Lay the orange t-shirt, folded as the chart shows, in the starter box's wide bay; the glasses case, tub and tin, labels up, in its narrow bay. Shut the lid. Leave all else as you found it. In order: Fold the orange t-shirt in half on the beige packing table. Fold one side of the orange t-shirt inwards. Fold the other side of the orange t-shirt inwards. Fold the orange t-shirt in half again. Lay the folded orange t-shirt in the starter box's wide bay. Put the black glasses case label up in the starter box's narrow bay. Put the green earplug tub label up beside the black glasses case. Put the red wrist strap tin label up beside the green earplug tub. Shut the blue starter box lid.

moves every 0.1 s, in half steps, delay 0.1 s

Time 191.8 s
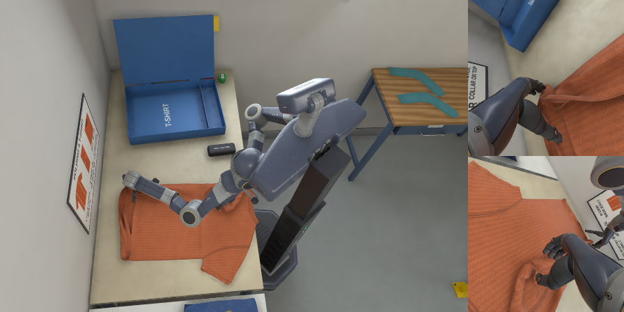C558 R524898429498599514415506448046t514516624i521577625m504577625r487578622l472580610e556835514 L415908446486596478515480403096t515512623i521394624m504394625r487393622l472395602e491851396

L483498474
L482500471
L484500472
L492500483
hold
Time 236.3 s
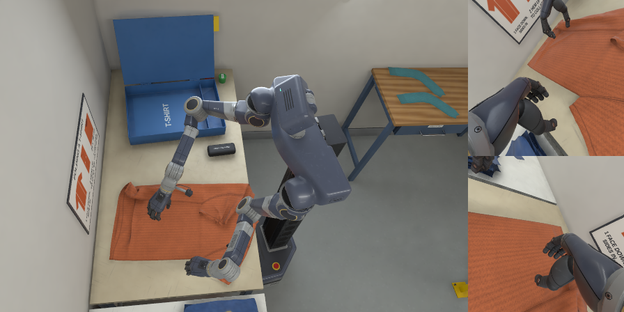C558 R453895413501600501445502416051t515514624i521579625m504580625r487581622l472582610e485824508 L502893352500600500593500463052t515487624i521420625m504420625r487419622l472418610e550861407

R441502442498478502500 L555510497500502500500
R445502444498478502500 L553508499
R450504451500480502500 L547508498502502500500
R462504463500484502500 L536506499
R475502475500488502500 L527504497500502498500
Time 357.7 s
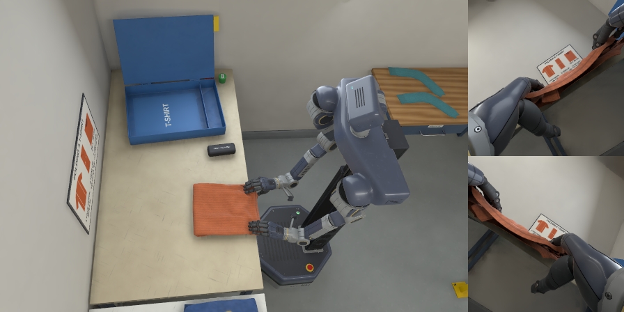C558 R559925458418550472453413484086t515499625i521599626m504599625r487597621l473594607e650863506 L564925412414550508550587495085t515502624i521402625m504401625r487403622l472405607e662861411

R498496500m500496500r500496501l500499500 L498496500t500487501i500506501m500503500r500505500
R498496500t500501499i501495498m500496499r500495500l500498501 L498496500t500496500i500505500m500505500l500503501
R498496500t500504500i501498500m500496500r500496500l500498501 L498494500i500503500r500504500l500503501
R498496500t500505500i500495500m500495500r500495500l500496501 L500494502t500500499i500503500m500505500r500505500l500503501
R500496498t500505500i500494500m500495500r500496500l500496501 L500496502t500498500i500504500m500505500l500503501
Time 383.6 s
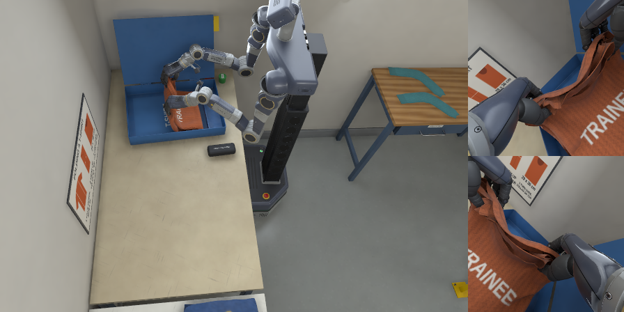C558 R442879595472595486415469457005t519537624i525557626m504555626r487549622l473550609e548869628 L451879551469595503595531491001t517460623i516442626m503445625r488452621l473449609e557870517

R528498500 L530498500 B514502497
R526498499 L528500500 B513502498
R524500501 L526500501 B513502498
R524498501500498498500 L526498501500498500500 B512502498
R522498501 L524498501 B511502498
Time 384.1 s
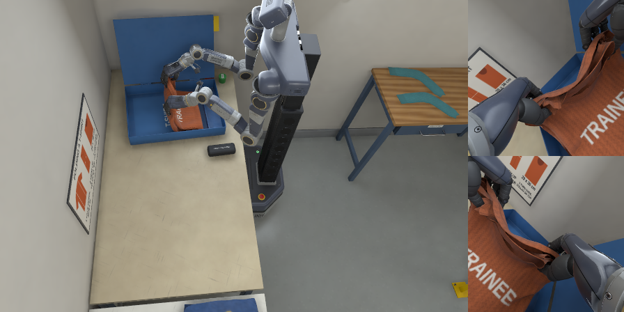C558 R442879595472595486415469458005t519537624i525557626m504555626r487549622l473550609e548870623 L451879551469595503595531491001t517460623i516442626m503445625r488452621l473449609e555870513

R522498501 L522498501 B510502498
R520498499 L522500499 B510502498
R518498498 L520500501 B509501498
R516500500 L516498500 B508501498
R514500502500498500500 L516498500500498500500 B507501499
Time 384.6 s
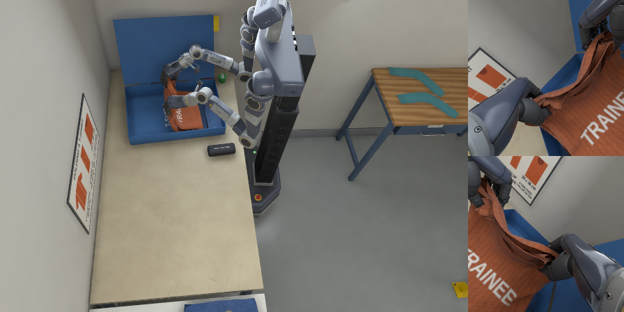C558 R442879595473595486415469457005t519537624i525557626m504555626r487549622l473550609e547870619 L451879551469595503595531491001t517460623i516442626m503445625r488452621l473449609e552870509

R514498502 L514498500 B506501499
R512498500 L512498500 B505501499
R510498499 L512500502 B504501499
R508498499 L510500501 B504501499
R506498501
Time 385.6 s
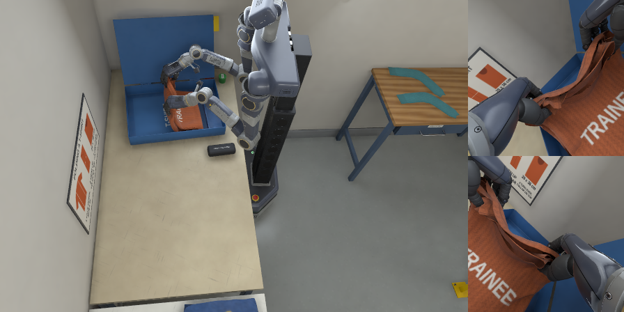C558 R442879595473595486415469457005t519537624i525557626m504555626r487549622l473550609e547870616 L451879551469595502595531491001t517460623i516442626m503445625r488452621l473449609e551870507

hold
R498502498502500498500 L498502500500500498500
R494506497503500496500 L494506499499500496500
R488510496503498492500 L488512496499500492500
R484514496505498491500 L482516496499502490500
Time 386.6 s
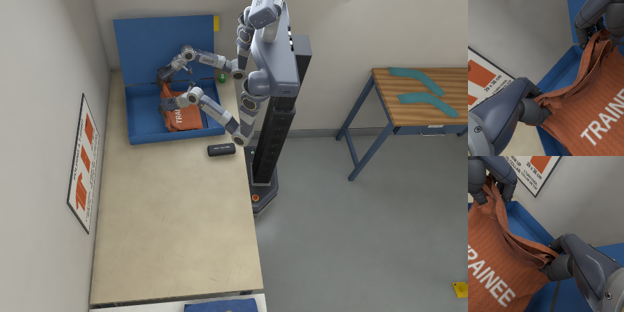C558 R436885594484598492413482454005t519537624i525557626m504555626r487549622l473550609e536869623 L444885550481598501598519489001t517460623i516442626m503446625r488452621l473449609e543870512

R480518495508498489500 L480518495498502488500
R481518493506498489500 L478518495500502488500
R479518493505498491500 L478518495500502486500
R478518495506498489500 L478518495500502486500
R478518495506500487500 L479518493500500488500
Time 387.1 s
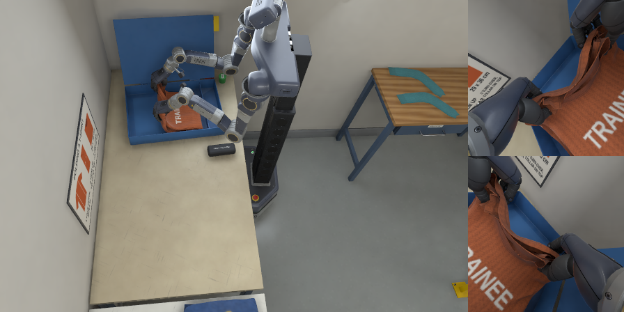C558 R430891592494600498412494452004t519537624i525557626m504555626r487549622l473550609e525866627 L438891549494600500599506487001t517460623i516442626m503446625r488452621l473449609e534869516

R478518495504500486500 L479518493502500486500
R478518495502498486500 L478518495502502486500
R478518495502498486500 L478518495502502486500
R478518495504500486500 L478520495504500486500
R478518495504500486500 L478518495504500486500
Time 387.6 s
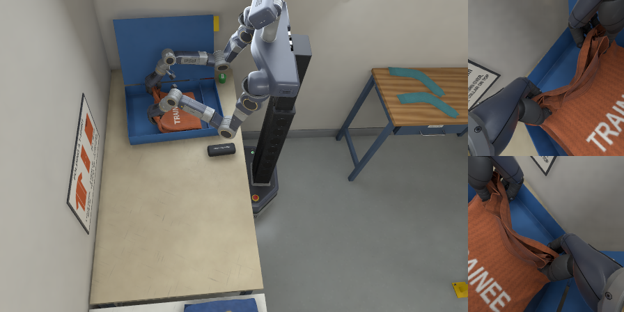C558 R424896591508600501413508451004t519537624i525557626m504555626r487549622l473550609e513861629 L432896548508600501599493486001t518460623i516442626m503446624r488452621l473449609e525866519

R478518495502498486500 L479518493504500486500
R478518495502498486500 L478518495502500486500
R480518495502500486500 L480518495502500484500
R480516495504500486500 L480518495502502484500
R482516496504500486500 L480518495504500486500
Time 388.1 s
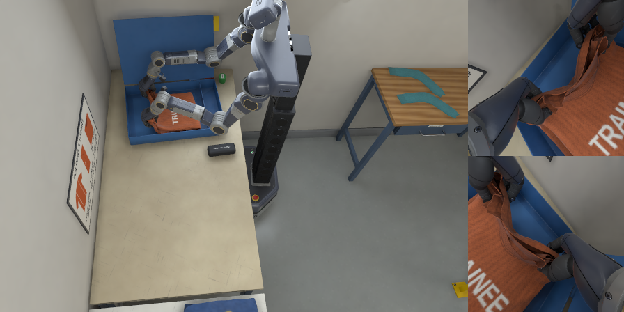C558 R418902590522598504415521451005t519536624i525557626m504555626r487549622l473550609e501855628 L427902547522597504597479486001t518460623i516442626m503446624r488452621l473449609e515862521

R482516498504500486500 L482516496504500486500
R484516498502500486500 L484516496502500486500
R484514496502500486500 L484514496502500488500
R486512496502500488500 L486512496504500488500i504522492
R490508497503500492500 L492510497503500490500
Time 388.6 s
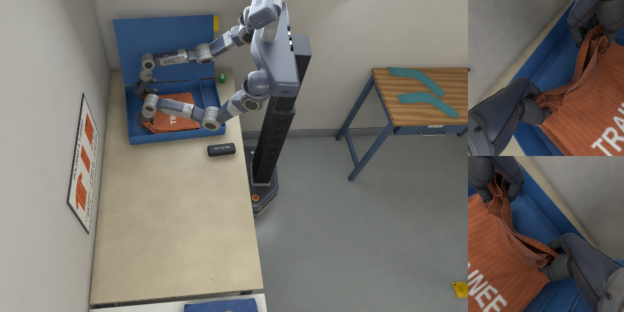C558 R414907589535593506419534452005t519536624i525557626m504555626r487549622l473550609e490845623 L422907546535593506593466484001t519460623i516442626m503446624r488452621l473449609e504855522

R496506497503500494500 L496506497501500494500l500501500
R500502500 Li504522491m501508497r500501500
L500498500t500472486
hold
Li503522491
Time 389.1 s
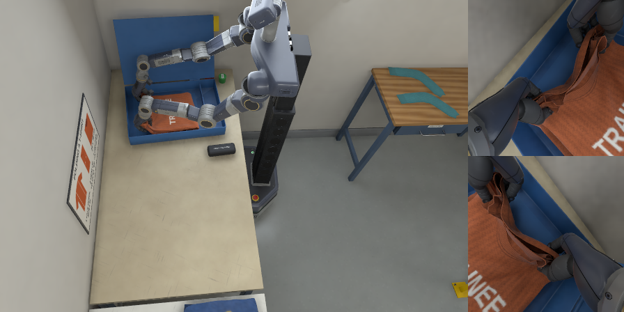C558 R412908589540591508421539452005t519536624i525557626m504555626r487549622l473550609e485841620 L420908545540591508591461484000t519460624i516442626m503447625r488452621l472450609e500852522

hold
Li502523491
hold
Ll500501500
hold
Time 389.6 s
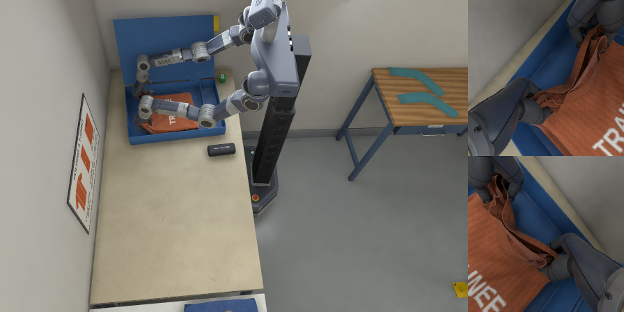C558 R412909589540591508421538452005t519536624i525557626m504555626r487549622l473550609e485841620 L420908546540591508591462484000t520460624i517443627m503448625r488452621l472450609e500852522

Lt500471486
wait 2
Rt500530486i495482492 Lt499473488i503522492l500499500
R502498498t499520493i495488495m500494497r500503500l499504500 L502498498t498484493i504515494m501503498r499496500l499495500
Rt497507498i496496498m500500499r500507500l499507500 Lt495497499i501504498m501498500r500493500l500493500
Rt497501499i498500499m500502499r500507500l499510500 Lt492502500i496499499m501497500r500491500l500493500
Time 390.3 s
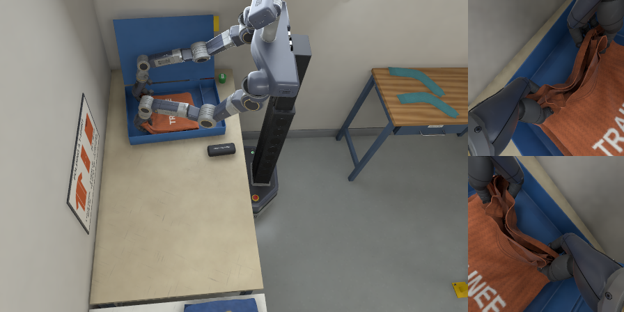C558 R412909589540591508421538452005t518536625i523557626m504555626r487550622l472552609e485841620 L420908545540591508591462484002t522461624i524443627m504446625r487450621l472449609e500852522

Rt497501499i499499499r500506500l500506500 Lt493502500i498501498m500497500l500495500
Ri499498499 Lt494501500l500496500
R502496500t497500499i498500499m500503499r500504500l501503500 Lt495503500i499500498m500496500r500496500l500495500
Ri499501499 L500496500
Li500499499m500498500
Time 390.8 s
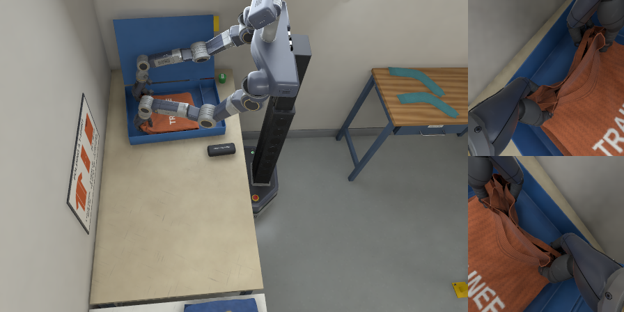C558 R412908589540591508421538452011t515533624i521559625m504559625r487559622l472561609e485840619 L420908545540591508591462484010t513466625i520441625m504441626r488441621l472440609e500852522

hold
Rt499498500i500502500m500502501r500503500l500503500 Lt500503499i501497500m500498500r500497500l500497500
R502496500 L502498498t501503499i501497500
Rt500498500i500502500 Lt502501500i500498501m500499500r500498500
hold
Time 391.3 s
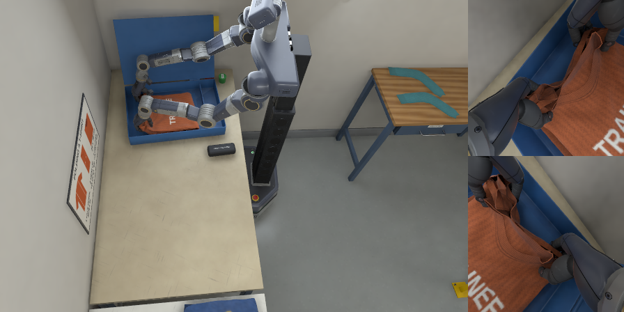C558 R411908589540591508421538452016t514532624i521562625m504562626r487562622l473564609e485840619 L420908545540591508591462484017t513469624i521438624m504438626r488437621l472436609e500851522

Rt501497500i500502500m500502499r500503500l500503500 Lt502502501i500498501m500498500r500497500l500497500
R502496498 L502496500t501502500
Rm500502500 Lm500498500r500498500
Rt501500500
Rt501498500i500503500m500503500r500503500l500502500 L502498498t500503500i500497500m500497500r500498500l500497500
hold
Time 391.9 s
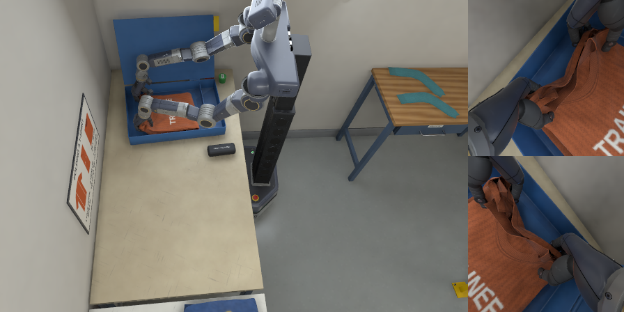C558 R411908589540591508421538452021t515529624i521565625m504565625r487565622l473567609e485840619 L420908545540591508591462484021t515471624i521435626m504436626r488435621l472433609e500851522

R502496500l500502500 L500496498r500498500
hold
Rt500497500i500502500m500503500r500502500l500503500 Lt500503500i500497500m500497500r500497500l501497500
hold
Rr500502500 Ll500498500
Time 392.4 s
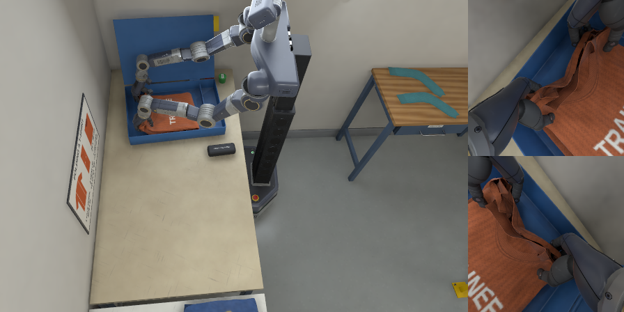C558 R411908589540591508421538452027t515526624i521568625m504568625r487569622l473570609e485840619 L419908545540591508591462484027t515474624i521432626m504432626r487432621l472430609e500851522

hold
R502496498t500497500i500503500m500503500r500503500l500503500 L502498500t500503500i500498500m500497500r500497500l500497500
L502496500
R502496500
hold
Rt500497500i500503500m500503500r500503500l500503500 Lt501503500i500497500m500497500r500497500l500497500
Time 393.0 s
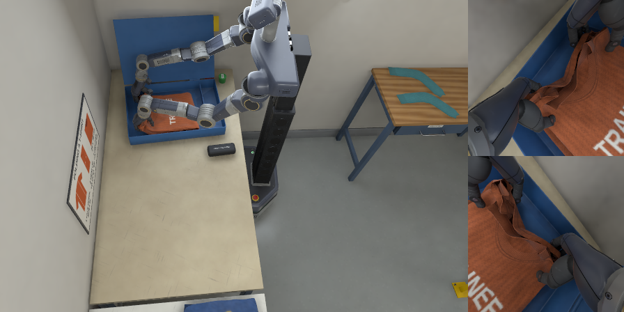C558 R411907589540591508421538452036t515522624i521572625m504573625r487573622l472575609e484840619 L419907545540591508591462484036t514478624i521428626m504427626r487427622l473425609e499851522

L500498498
R502496498
Lt500501500
Rt500497500i500503500m500502500r500503500l500503500 Lt500503500i500497499m500497499r500497500l500497500
L502496500
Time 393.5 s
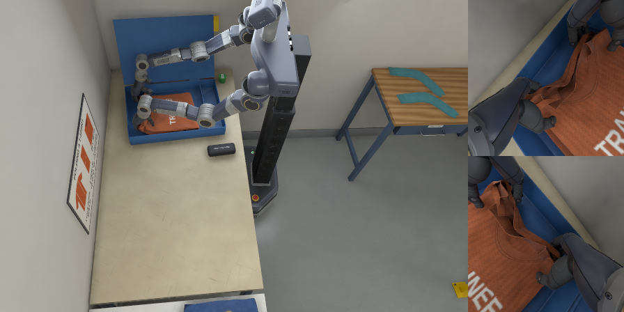C558 R411907589540591508421538452041t515519624i521575625m504575625r487576622l472578609e484839619 L419907545540591508591462484042t515481624i521425626m504425626r487424622l473422609e499851522

Ri500502500 Li500498500m500498500r500498500
hold
R502496500t500496500i500502500m500503500r500503500l500503500 Lt500503500i500497500m500498500r500497500l500498500
Lm500498500
Ri500502500 L502496498r500498500l500498500
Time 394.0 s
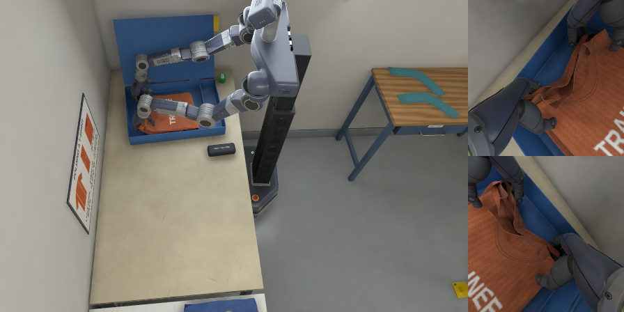C558 R410907589540591508421538452049t515515624i521579625m503579625r487580622l472582610e484839619 L419907545540591508591462484049t515485624i521421625m504421625r487420622l472418610e499851522

hold
Rt500497500i500503500m501503500r500503500l500503500 Lt500503500i500498500m500497500r500497500l500497500
R502496498 L500498500
Lr500498500
Rm500501500
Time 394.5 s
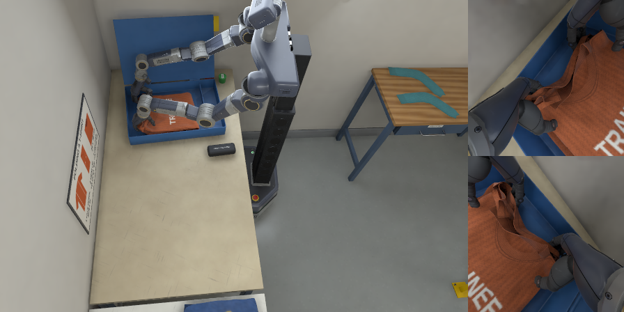C558 R410907589540591508421538452056t515511624i521582625m504582625r487583622l472586610e484839619 L419907545540591508591462484056t515488624i521418625m504418625r487417622l472415610e499850522

R504498501 Lt500501500
hold
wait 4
L504498501
R504496501
hold
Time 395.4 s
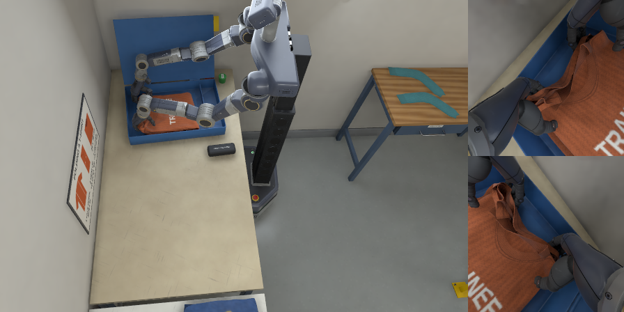C558 R410907589540591508421538452057t515511624i521582625m504583625r487584622l472586610e484839619 L419907545540591508591462484057t515489624i521418625m504417625r487417622l472415610e499850522

R504498501
hold
hold
R500494498 L500494498
R498490498 L496490497
R494486497500500502500 L492486497500500502500
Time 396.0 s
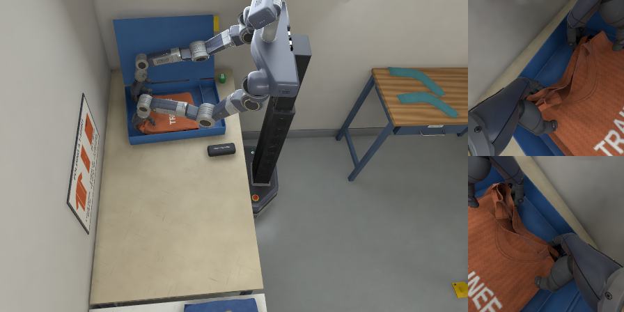C558 R410906589540591508421538452057t515510624i521582625m504583625r487584622l472586610e484839619 L419906545540591508591462484057t515489624i521418625m504417625r487417622l472415610e499850523

R490484497 L490484497
R490478497500500502500 L490480497500500502500
R490476497499500504500 L490478497499500504500
R490476499499500506500 L490476497499500506500
R492476499499500508500 L490476497499500506500
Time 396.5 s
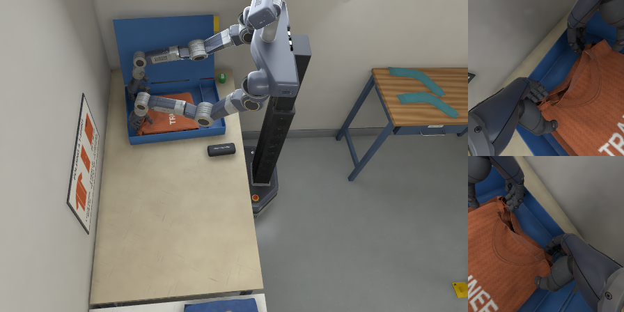C558 R407901588538592507420536452057t515510624i521582625m504583625r487584622l472586610e482836618 L415901544538592507592464484057t515489624i521418625m504417625r487417622l472415610e497848522

R494474497499500508500 L490476497499500508500
R494476497499500506500 L492476497499500508500
R496476497499500506500 L496474499499500506500
R498474500497500508500 L498474500499500508500
R502474500497500510500 L502474500497500510500
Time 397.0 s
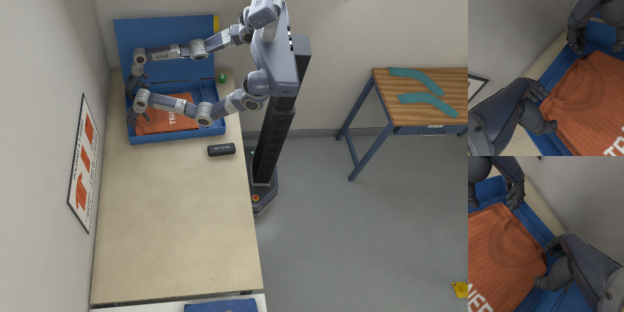C558 R404895587531595506418530452057t515510624i521582625m504583625r487584622l472586610e483837620 L412895544532595506594470485057t515489624i521418625m504417625r487417622l472415610e497848522

R504474501498500512500 L506476499496500512500
R506474501498500514500e515516522 L504474499498500514500
R508474499498500514500 L506474499498500514500
R508474499498500514500 L506474501498500514500
R508476501496500512500 L508478501498500512500
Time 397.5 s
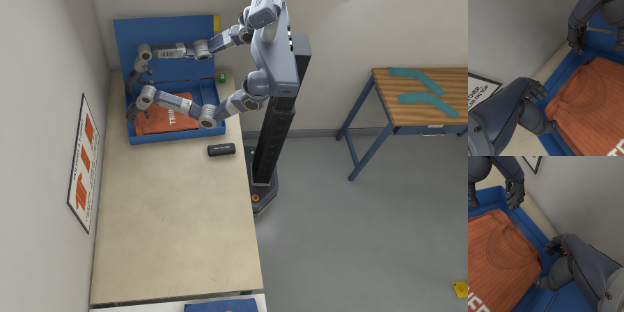C558 R404888588520598504415519451057t515510624i521582625m504583625r487584622l472586610e487842626 L412888544520598504597481485057t515489624i521418625m504417625r487417622l472415610e501852522

R508482501497500508500 L508482501499500510500
R506488501499500506500 L506486501499500506500
R504494499
hold
hold
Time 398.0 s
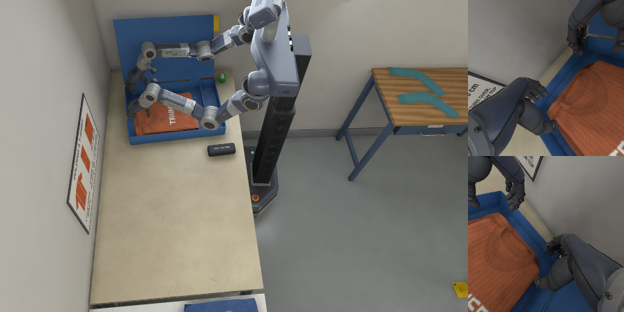C558 R405885588514599503414513451057t515510624i521582625m504583625r487584622l472586610e491846628 L413885544514599503598487485057t515489624i521418625m504417625r487417622l472415610e504855522

hold
hold
B493498502
B482493504
B469488507
L514492504 B459484509
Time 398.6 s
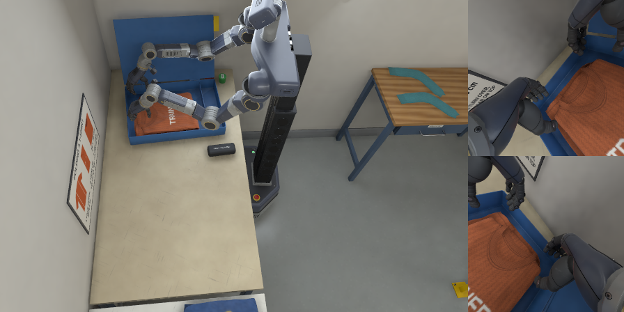C558 R407886588514599503414514450057t515510624i521582625m504583625r487584622l472586610e494846629 L415886544514599503598486486057t515489624i521418625m504417625r487417622l472415610e508855523

B450481511
R506496503 B445478513
B442477514
B443478513
B447479512
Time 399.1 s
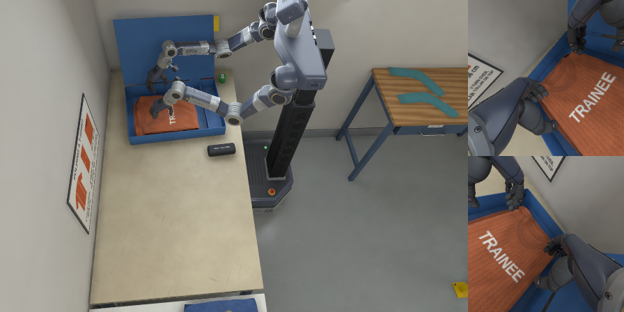C558 R434885593514599503416513447057t515510624i521582625m504583625r487584622l472586610e517846637 L445885550514599504599487490057t515489624i521418625m504417625r487417622l472415610e536855532

B453482511
B462485509
B473490506
L497502496500500500500 B485494503
L497502496
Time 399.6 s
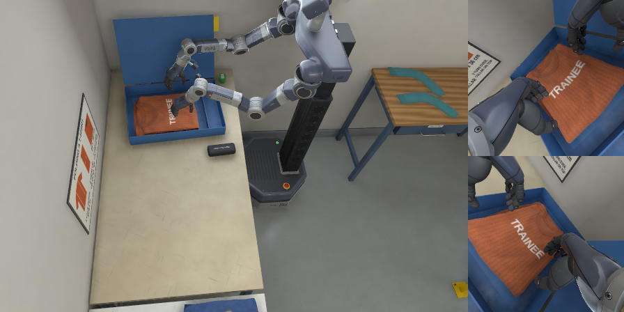C558 R456885598513599503418513444057t515510624i521582625m504583625r487584622l472586610e537845645 L468885556513599504599487494057t515489624i521418625m504417625r487417622l472415610e560855541

hold
hold
hold
hold
hold
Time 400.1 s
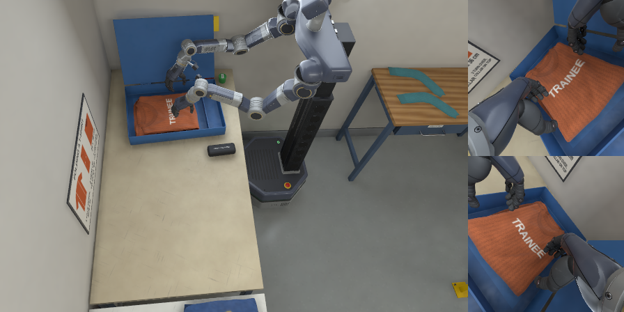C558 R456886598514599504419514443057t515510624i521582625m504583625r487584622l472586610e538845646 L468885555514599504599487494057t515489624i521418625m504417625r487417622l472415610e561855542

hold
hold
hold
hold
R518498502500502500500 L506498497i500499500m500499500r500499500l500499500
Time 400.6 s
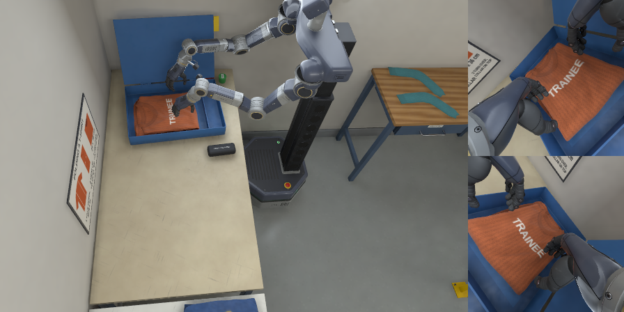C558 R456885598514599504419513443057t515510624i521582625m504583625r487584622l472586610e538845646 L469885556514599504599487494057t515489624i521418625m504417625r487417622l472415610e561855542

R534498504500504502500i500501500 L511498493t500502500i500498500m500498500r500498500l500498500
R552498505500508502500 L516498488500498502500
R564498506502510502500m500501500 L518498484497496504500t500503500i500497500m500497500r500497500l500498500
R571500509502512502500 L523498481r500498500
R573500510500512502500t500499500i500501500r500501500l500501500 L525498481500498502500t500503500i500497500m500497500r500497500l500498499
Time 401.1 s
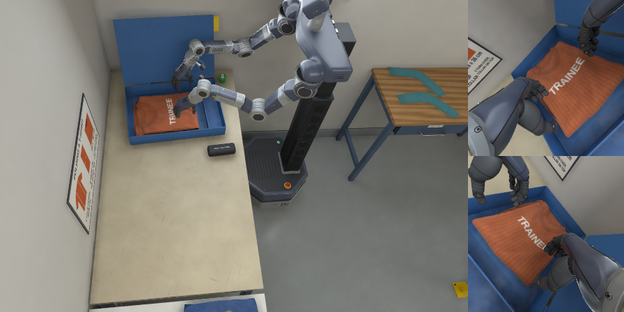C558 R466885600512599503416512448058t515510624i521583625m504583625r487584622l472586610e547853648 L471885553512599504599488496061t515491624i521416625m504415625r487414622l472412609e564857541

R573500510500512502500 L527500477500496502500
R571502509502512500500m500501500 L529500476498496502500t500503500i500497500m500497500r500498500l500497499
R569502509502512500500 L531498476498498502500
R565502511500512502500t500499500i500501500r500501500 L533498476498498502500t500503500i500497500m500497500r500497500l500495498
R563502510500512502500 L534500474498496502500
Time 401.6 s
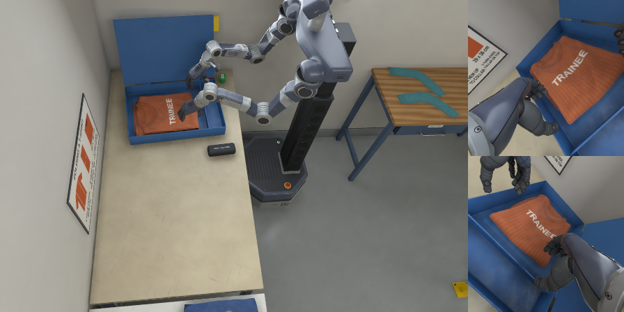C558 R485885603510599502410510458060t515510624i521584625m504584625r487584622l472587609e565863649 L478885547510599503599490498069t515495624i521411625m504411625r487411622l472410609e571861539

R561500510502512502500m500501500l500501500 L534500472t500503500i500497500m500498500r500497500l500497499
R559502512502512502500 L536498470500498502500
R557502511500512502500t500499500i500501500r500501500 L538498471500498502500t500503500i500498500m501497500r500497500l499495498
R555502511500512502500 L538500473498496502500
R553502513502514502500t500498500i500501500m500501500r500502500l501501500 L538500471498496502500t500503500i500497500m500496500r500497500l500497499
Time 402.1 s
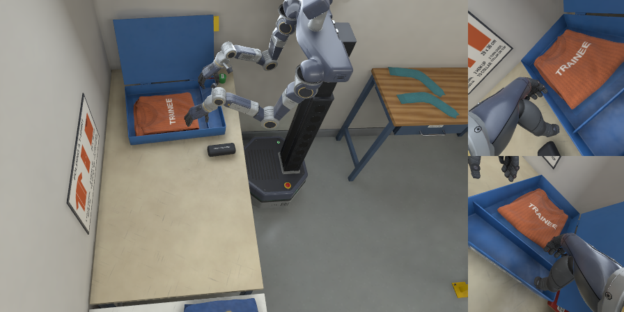C558 R501886606507600501405507469061t515509624i521585625m504585625r487585622l472588609e584869644 L487885540508600502600492501075t515498624i521408625m504408625r487407622l472407608e579865537

R550504519502518502500i500501500 L543502467499494504500t500503500i500496500m500497500r500497500l500495498
R549506527502524502500t501498500i500502500m500502500r501502500l500502499 L547502464499492504500t500503500m500497500r500497500
R547508538501528504500 L551504462499492504500t500504500i499496500m500496500r500496500l500496498
R544510548501528506500t500498500i500502500m500502500r500502500l500502499 L554508461497492506500t500504500
R539512556501528504500e579480448 L556510461497490506500t500505500i500497501m500495500r500495500l499496498
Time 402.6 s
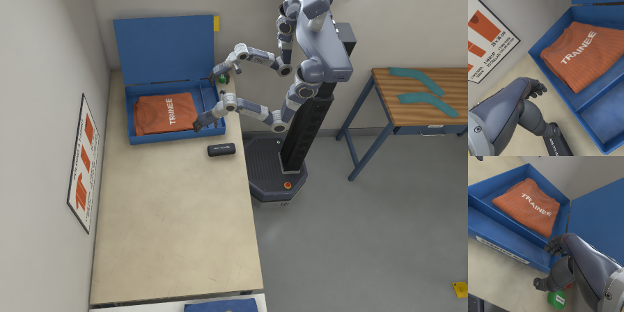C558 R514887613504600500401504489065t515507624i521587625m504587625r488588622l473588610e605870635 L499886531504600501600496507086t515503624i521403625m504403625r487402622l473402606e591869535

R533514559501528504500t500498500i500502500m500502500r500502500l499505499 L553512465499490504500i500497500l499496498
R523514557501526504500r500501500 L546514470500492502500t501504499i500496499m500495500r500495500l499495497
R513514558502524502500t500498500m500502500r500501500 L542514475500494502500i500497499m500496500l500496498
R504512559500522502500i500501500 L537516481500494502500
R502514561500520500500i500501500r500501500l500501500 L532518486500494500500t500502499i500495498m500498500r501498500l500496498
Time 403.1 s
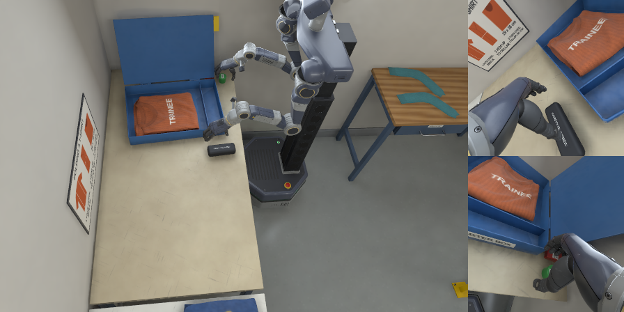C558 R521891628500600500401500514070t515505624i521589625m504589625r487590622l472591608e621864624 L512889522500600500599500515096t515510624i521400626m504396625r487396622l472400604e607870533

R500514559500518500500 L528520489500494500500i500497499
R499512556500516500500i500501500r500501500 L523520491t500502500i500497499
R498508546500512500500 L517516494500498500500
R500506532502510500500 L512510498500498500500
R502504516 L506504499
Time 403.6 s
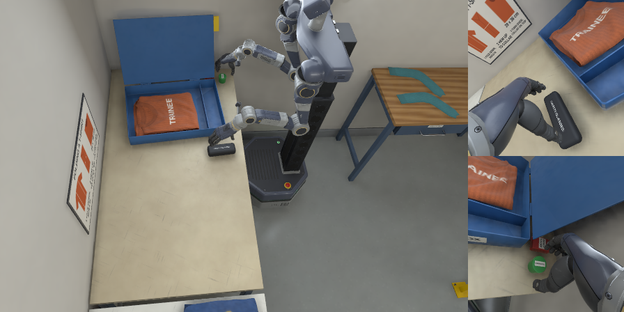C558 R521894643500600500404500529072t515504624i521591625m504590625r487591622l472592608e619864622 L519894519500600500598500519096t515513623i521395624m504394625r488394622l472396602e617870533

hold
R502498500
L504500501
hold
Lt500503499i500496498m500498499r500499500
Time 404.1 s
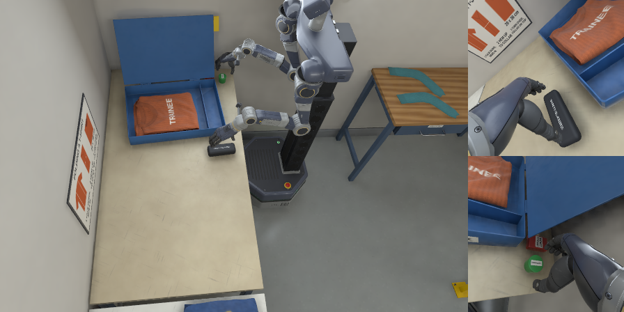C558 R521895645500600500405500531072t515504624i521591625m504590625r487591622l472592608e619865622 L519895519500600500598500520096t515513623i521394624m504394625r488394622l472396602e618870533

Lt499510495i500488494m500491495r500495497l499498499
Lt498517490i500480487m500487492r500487492l499493496
Lt501519487i500480486m500481487r500484489l498485488
Lt499513489i500487489m500487490r500485489l498484485
Lt499507493i500493493m500490492l499488489
